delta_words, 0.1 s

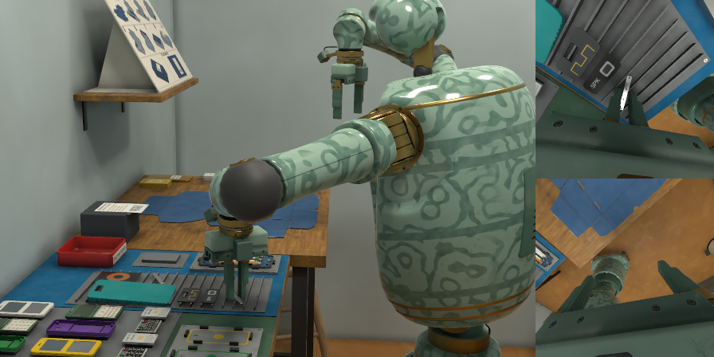R 204 255 1849, 0 100 0, 52 0 85, 110. L -57 528 1317, -1 100 1, 92 0 40, 13. Base. Camera 548, 0 23 97, 100 -1 0

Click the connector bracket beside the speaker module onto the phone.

R right 0 L down 2 close 13 B500500500
